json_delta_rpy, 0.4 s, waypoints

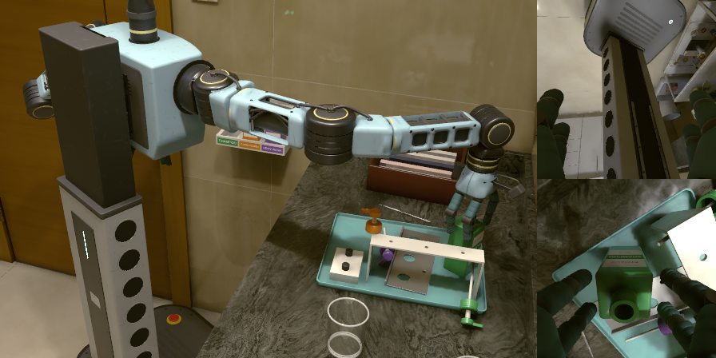R 356 -693 944, 0 0 -100, -100 -2 0, 62, tips 19 -39 131, 19 39 131, -19 39 131, -19 -38 131. L 155 227 791, -41 -39 -83, 54 -83 12, 112, tips 19 66 131, 19 -66 131, -19 -66 131, -19 66 131. Base. Camera -650 -1152 1644, 59 63 -51, 73 -68 1

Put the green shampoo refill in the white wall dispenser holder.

{"right": {"position": {"x": 0.1, "y": 0.1, "z": -0.3}, "rotation": {"roll": 0.0, "pitch": -0.1, "yaw": 0.0}, "grip": 0.46, "thumb": {"thumb_x": 0.0, "thumb_y": 6.0, "thumb_z": 0.0}, "index": {"index_x": 0.0, "index_y": -5.0, "index_z": 0.0}, "middle": {"middle_x": 0.0, "middle_y": -5.0, "middle_z": 0.0}, "ring": {"ring_x": 0.0, "ring_y": 5.0, "ring_z": 0.0}}, "left": {"position": {"x": 0.0, "y": 0.2, "z": -0.1}, "rotation": {"roll": -0.1, "pitch": 0.0, "yaw": 0.0}}, "base": {"forward": 0.1, "left": 0.1, "turn_left": 0.0}}
